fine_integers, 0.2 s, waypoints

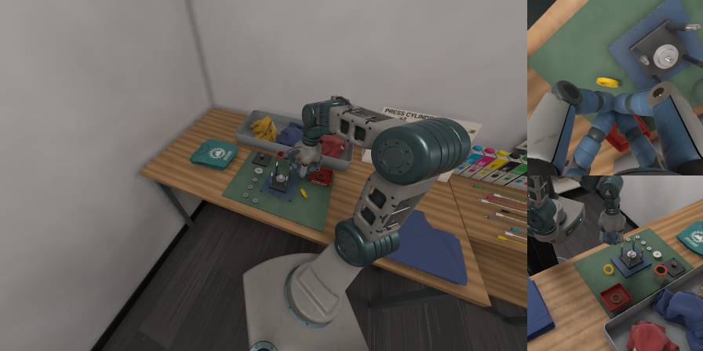R 460 -93 190, 1 0 -100, 91 -42 0, 5, tips 0 -12 154, 10 0 153, 0 11 153, -11 0 152. Base. Camera 15 149 734, 64 -12 -76, -18 -98 0
45956,-9330,19005,-26494,-16865,-117,475,0,-1238,15366,1042,0,15276,0,1137,15258,-1123,0,15235,0,0,0

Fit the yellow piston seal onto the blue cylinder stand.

49932,-5885,19496,-26949,-16018,-16,1244,0,-1547,15763,1442,0,15776,0,1633,15728,-1623,0,15735,-1,0,6
